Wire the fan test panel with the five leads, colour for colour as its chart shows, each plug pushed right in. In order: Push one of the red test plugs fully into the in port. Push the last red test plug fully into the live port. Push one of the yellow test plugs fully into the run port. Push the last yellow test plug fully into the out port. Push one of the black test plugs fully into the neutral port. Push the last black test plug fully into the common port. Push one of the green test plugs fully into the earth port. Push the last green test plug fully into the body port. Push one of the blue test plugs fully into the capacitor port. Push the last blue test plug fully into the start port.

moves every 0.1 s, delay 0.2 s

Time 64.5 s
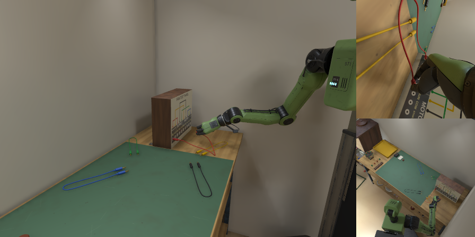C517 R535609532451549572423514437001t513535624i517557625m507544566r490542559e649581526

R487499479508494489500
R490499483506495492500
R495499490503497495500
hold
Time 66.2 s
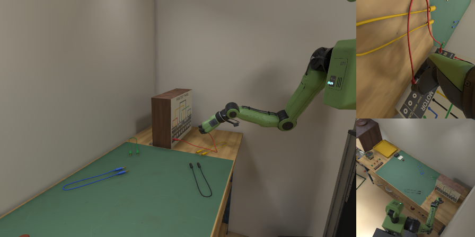C517 R542609544465547581425538446000t512535624i517557625m507544566r490542559e646586517

hold
hold
R496500495503497497500
R491500489505493494500
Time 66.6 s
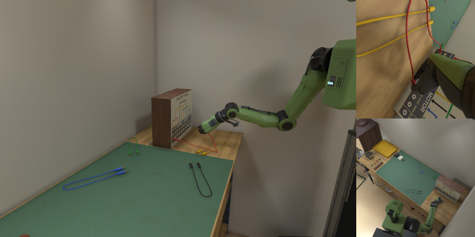C517 R541609544465548581426538445000t512535624i517557625m507544566r490542559e645586516

R486500482508489491500
R483499478509486490500
R481498475510484489500
R481497473510483489500t502506498i501494498
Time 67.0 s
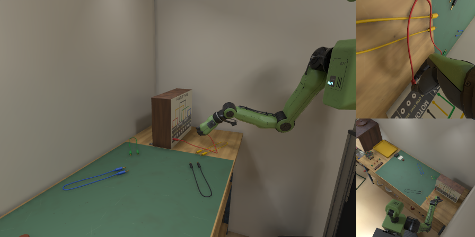C517 R537609539460545580436549441000t512535624i517557625m507544566r490542559e641586512

R481495470509482490500
R480495470509481491500t502507498i501493498r500500499
R477501478507484492500t501506499i500494499m500500499
R475507488505489495500t501507498i500493498
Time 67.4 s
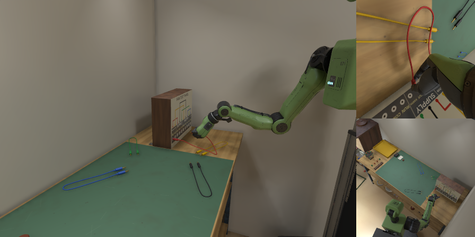C517 R528607527447541574460565436000t512535624i517557625m507544566r490542559e632585504

R479510496502494497500t501506498i500494498
R487510501501498499500
R494505502m500500501
Rt502506499r500500501
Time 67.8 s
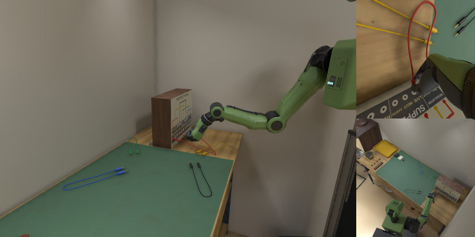C517 R519610523440540569474572436000t512535624i516556625m507544565r490542558e623582499

R500500499
hold
hold
hold
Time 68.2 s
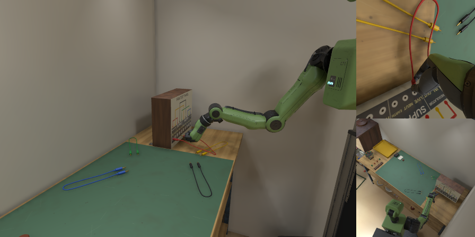C517 R518611523440540569474572436001t512535624i516556625m507544566r490542559e621581499

R497499502500500501500
R493499503500501501500
R491498504500501502500
R492498504
R496499502500501501500
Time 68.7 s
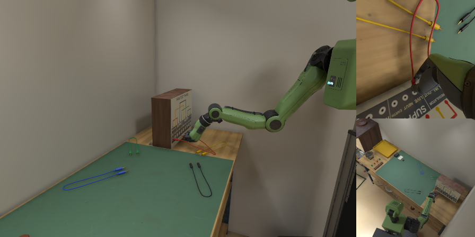C517 R516610524440540570472571436001t512535624i516556625m507544566r490542559e620580499

hold
hold
R498500500
R496500501499501499500
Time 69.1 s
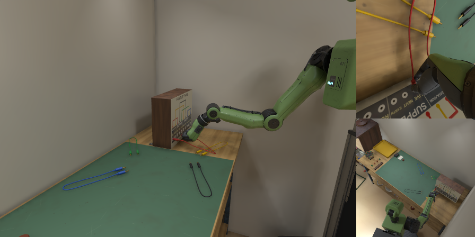C517 R515610525440539570471571436001t512535624i516556625m507544566r490542559e619579499

R495500501
R496499501
R497500501
R498500501
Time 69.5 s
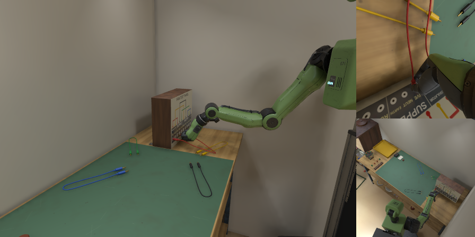C517 R513610526441540570471571435001t512535624i516556625m507544566r490542559e617578499

hold
hold
hold
R499500500t501510497i502491497
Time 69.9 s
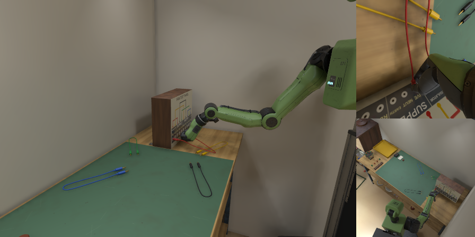C517 R512610526441540570471571436001t512535624i516556625m507544566r490542559e616578499

R499500501501499499500t501511496i502489496m500500498r500500498
Rt501512496r500501498
R499500500501499499500m500501497r500501498
Rt502511497
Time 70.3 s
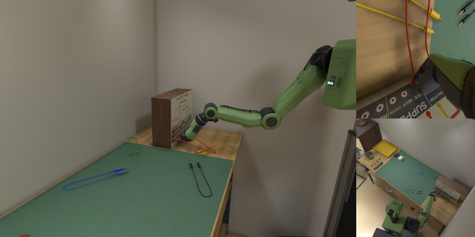C517 R512610526441540570472571436000t511536624i517556625m507544565r490542558e616578500

hold
R500500500t503512497i502488496r500500499
Rt502511497i501489496
hold
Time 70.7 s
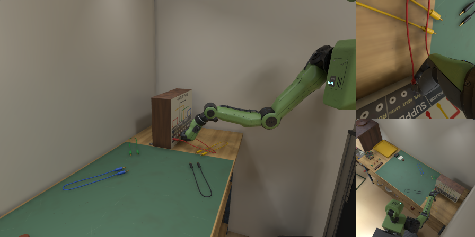C517 R512610526441540570473572436000t511536624i516556625m507545563r490543557e616577499

hold
hold
R499500500500500499500
hold
hold
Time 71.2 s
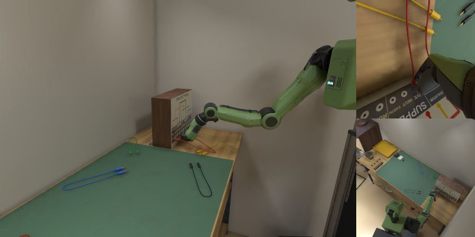C517 R512610526441540570473572436000t511536624i516556625m507545563r490543556e616577500

Rt502513496i502487495
Rt502511497i502489496
Rt502513496i502487495
Rt503517494i503483493
R498500500t503520493i503481492
R497500501t502513496i502488496
R496500501t503512496
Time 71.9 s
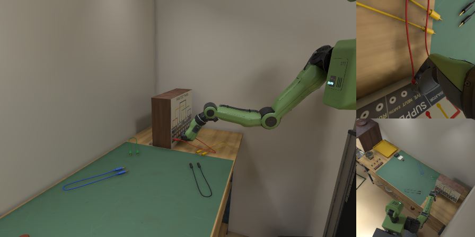C517 R512610526441540570473572436000t511536624i516556625m507545563r490543556e616577500

R495500502t503514495i503486494
R494500502t503517494i503483493
R494499502t503519493i503481492
R495499502t503522492i503480491
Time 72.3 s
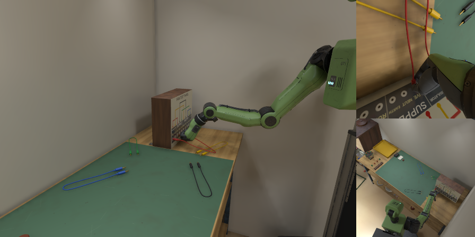C517 R512610526441540570473572436000t512536624i516556625m507545563r490543556e615577500

Rt504524490i504477489
hold
Rt504523491
hold
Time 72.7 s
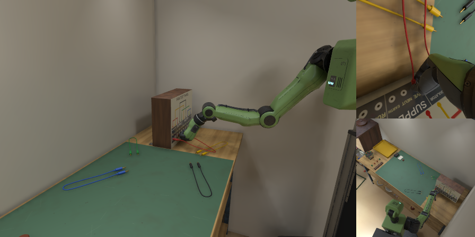C517 R511610527441540570473572436000t511536624i517556625m507545563r490543556e614576500

Rt503517494i502482493
R498500501t501506498i500494498
R498501501t500499500i499501500
R500502501t500497500i497502499
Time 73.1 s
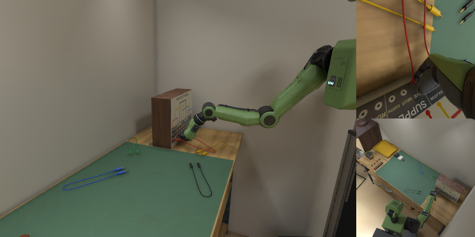C517 R511610527441540570473572436000t511537623i520556626m507545563r490543556e614576500

R501501500t500496500i499503499
R506500498t500497500
R510500496t501497500i499502500
R511500495t502499500i499502500m500499503r500499503
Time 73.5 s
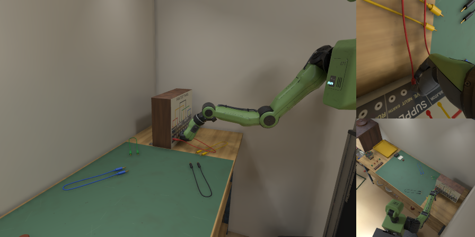C517 R510610527441540570473572436002t511535623i519559625m507545563r490543556e614576500

R510500496t503499501i498502501m500498507r500499505
Ri498502500m500498507r500499505
R502500499500500500500t502499501m500499507r500499506
Rm500500505r500499505
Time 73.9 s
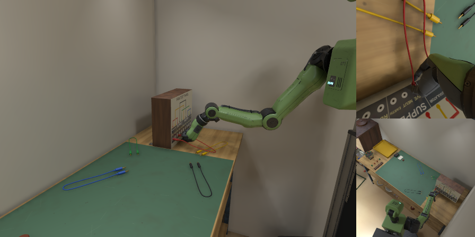C517 R514610525441540570473572436006t513532624i517561625m507544566r490542558e618579499

Ri499500500m500500502r500499504
Rt501505500i500497500m499501502
R500500501t501506500i500496500
Ri500495500
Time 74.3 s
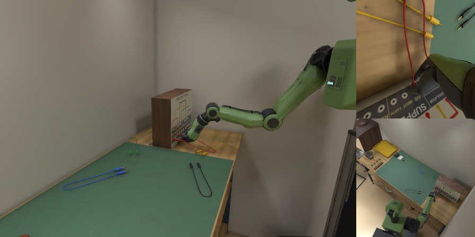C517 R515610525441540570473572436007t514531624i516563625m507543573r490541565e618579499

Rt500505500i500496500
Rt500505500i501495500
Rt500505500i501495500
Rt500503499i500497499
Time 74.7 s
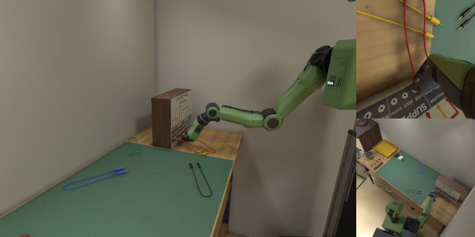C517 R515610525441540570473572436000t515537625i516558625m506544574r490540566e618579499

R499501500t500506497i501493497m500500498r500500499
Rt501511495i502490495m501500497r500500497
Ri502490496
Rt501515495i502487495m500500497r500500497
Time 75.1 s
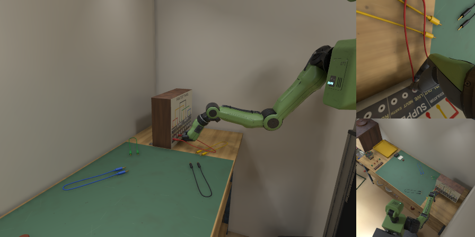C517 R515610525441540570473572436000t515538625i516556626m506544574r490540565e618579499

R498500501t502518493i503483493m500500497r500500497
R496499501t502519493i503482493m500500497
R494499502t502520492i503481492m500500497r500500497
R493500502t501521492i501480491m500500497r500501497
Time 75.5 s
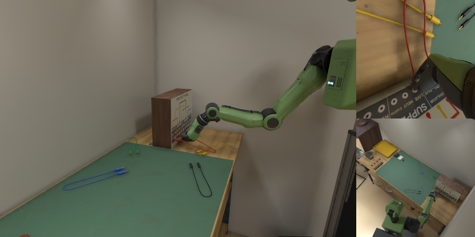C517 R515610525441540570473572436000t516540624i519555625m506544569r490541561e618579499

R492499503m500500497
R490498504501499501500m500500497r500501498
R488498504t501521491m500500497r500501498
R488498505
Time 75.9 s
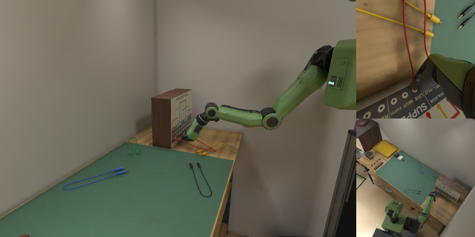C517 R514610526441541570474572436000t517540624i516555625m506544566r490541558e617578499

R489499504
R492498504500500501500
hold
hold
R495500502t499519492i503484493m500501500
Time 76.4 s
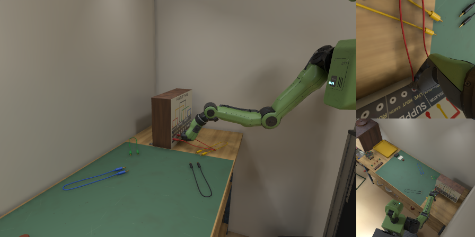C517 R513610526441540570474572436000t518539624i516554625m507544563r490542556e615577500

R498500501t498508496i501494497m500500504r500499504
R500501501t497495499i499506500m500499509r500497507
R502500500t498491500i499510501m500499506r500497507
Rt497491500i498511501r500499506
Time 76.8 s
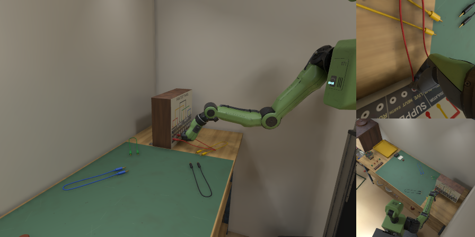C517 R513610526441540570474572436000t518539624i516554625m507545564r490542557e616577499

R502500499i499506501m500500502r500501504
Rt500498500
Ri500499500
R500499500i500499500m499500502
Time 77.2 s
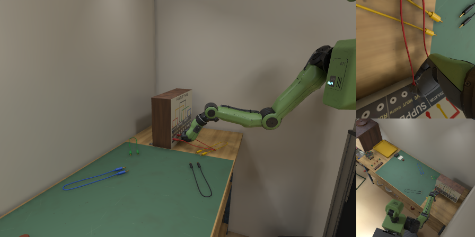C517 R513610526441540570473572436010t515529624i515565625m507544572r490540566e617578500

R503496496
R506492493499500500500m500500502
R511488490499500501500
R513484490499500502500
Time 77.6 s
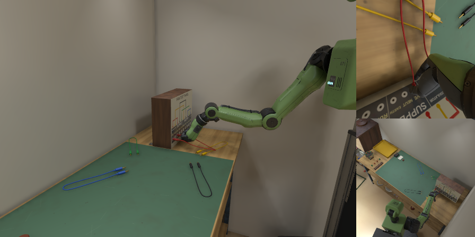C517 R514610525440540570473572436009t515529624i515564626m506543573r490540566e617578499

R512484492
R511487494499500502500
R519491492498501507500
R529495488496503512500
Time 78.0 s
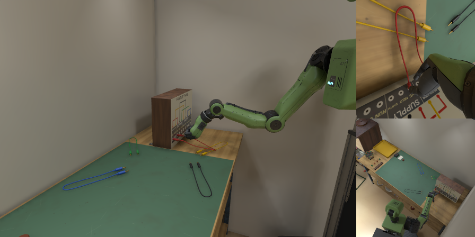C517 R519604521440540569472571435009t515529624i515564626m507543574r490540566e621581498

R532501487493504516500
R528507488492504517500
R526510489491504516500
R525508490491503515500
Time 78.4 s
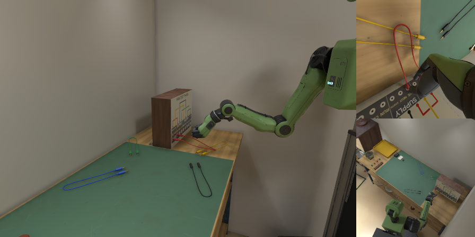C517 R528601517436535569460562432009t515529624i515564626m507543574r490540566e635588497

R522504491492502512500
R517502493494502509500
R509500496
R503501499
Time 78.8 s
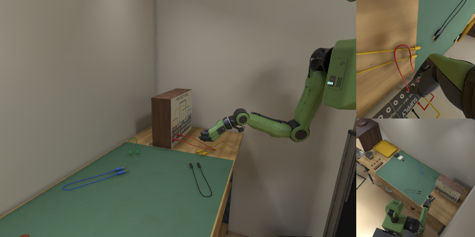C517 R539604512433529568445542428009t515529624i515564626m507543574r490540566e655593495

R499500500500500500500
hold
B500500498
B500500489
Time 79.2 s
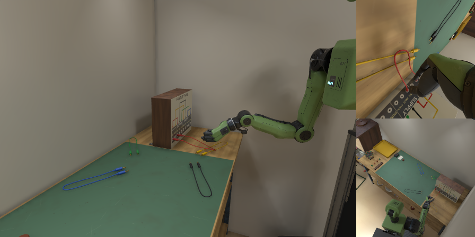C517 R540605511432529568444539427009t515529624i515564626m507543574r490540566e656593495

B500500473
R501500501 B500500454
B500500440
R501500501 B500500434
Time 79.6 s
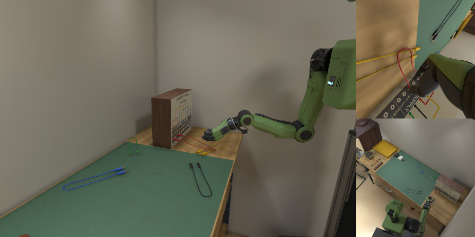C517 R542605516434529570442539429009t515529624i515564626m507543574r490540566e657593496

B500500437
R500500500 B500500446
B500500461
B500500480
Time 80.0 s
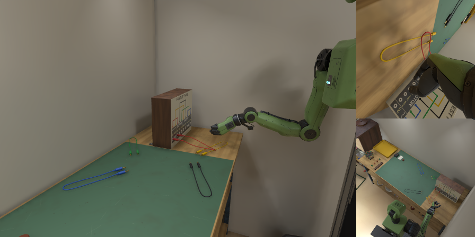C517 R558605539448529580430539440009t515529624i515564626m507543574r490540566e668593499

R499500499 B508500495
B522500502
R497501500 B537500502
B545500501
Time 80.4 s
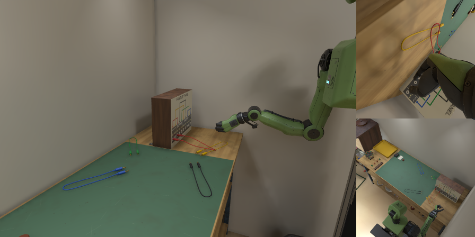C517 R565604548454529584426539446009t515529624i515564626m507543574r490540566e671593500

B542500501
B529500500
B511500501
B501500506
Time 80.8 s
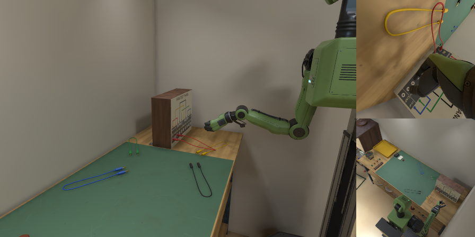C517 R548605553454529584426539445009t515529624i515564626m507543574r490540566e655593505

B498500516
B499500527
B500500537
R498500499 B500500545
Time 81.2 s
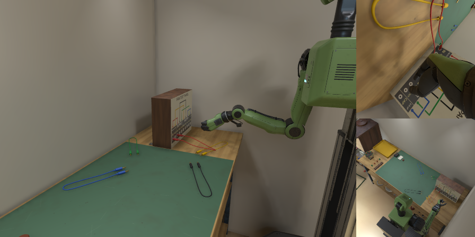C517 R545604551452529583427539444009t515529624i515564626m507543574r490540566e652593506

B500500553
R500499499 B500500561
B500500568
R499501499 B500500574
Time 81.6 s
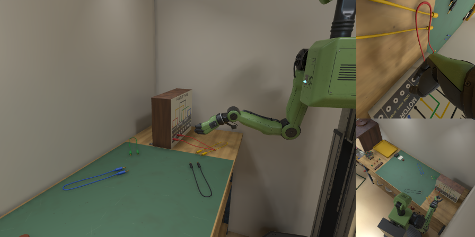C517 R533604536442529576434539435009t515529624i515564626m507543574r490540566e645593504

B500500578
B500500582
B500500584
B500500586
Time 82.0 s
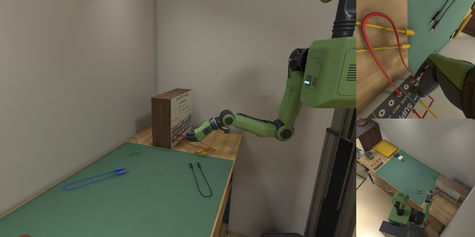C517 R517605508428529563449539423009t515529624i515564626m507543574r490540566e633593500

B500500587
R500500499 B500500587
B500500584
B500500580
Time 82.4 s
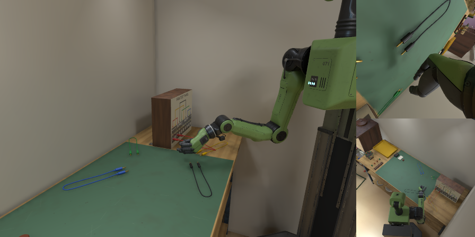C517 R507605471415529543469539413009t515529624i515564626m507543574r490540566e622593491

B500500576
B500500571
B500500565
R500499500 B500500557
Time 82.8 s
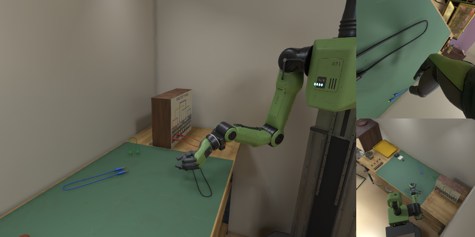C517 R506605431406529520492539408009t515529624i515564626m507543574r490540566e611593479

B500500549
R500500501 B500500540
B500500531
B500500522
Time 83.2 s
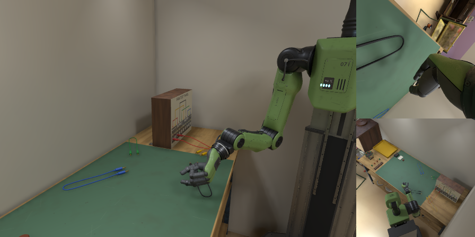C517 R510604409405529507506539408009t515529624i515564626m507543574r490540566e608593473

B500500512
R500500501
hold
hold
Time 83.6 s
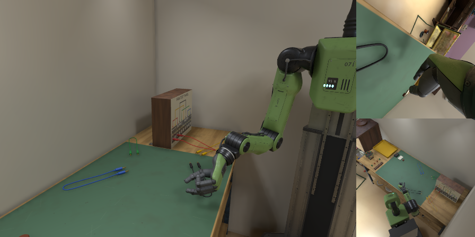C517 R513605399404529500512539409009t515529624i515564626m507543574r490540566e606593469

hold
hold
R495504511500501502500
R489507525499502505500
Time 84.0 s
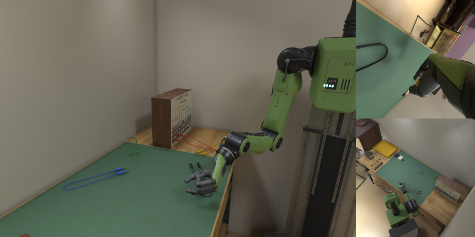C517 R513605399404529500512539409009t515529624i515564626m507543574r490540566e606593470

R485511540498501507500
R483510548497500509500
R483508553497498510500
R485504552497495509500
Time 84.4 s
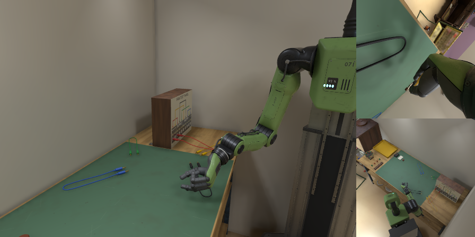C517 R509608411402522501507538408009t515529624i515564626m507543574r490540566e604592480

R489501548497492508500
R493497542496489506500
R497495537497487504500
R501494533497485502500
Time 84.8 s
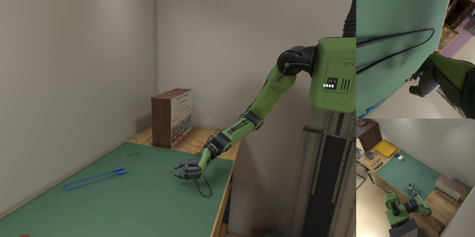C517 R503608433401509490513534407009t515529624i515564626m507543574r490540566e597578512

R507496533497481498500
R513499534496478495500
R517504535497479491500
R519507536497481488500
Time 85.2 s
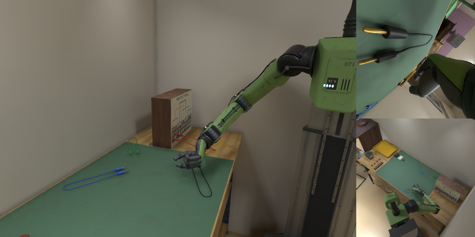C517 R505607445406509468533531411009t515529624i515564626m507543574r490540566e590564526

R519507535498484487500
R518506534498486488500
R518504534499488488500
R519501534499488487500
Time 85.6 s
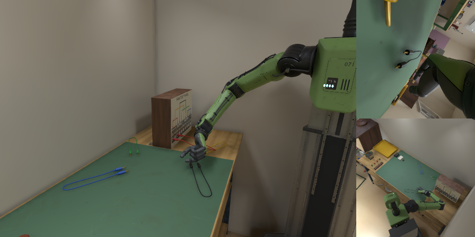C517 R514610458420522445559519422009t515529624i515564626m507543574r490540566e583546535

R519498533500488486500
R518495532500489486500
R517492531500489485500
R517490530501489485500
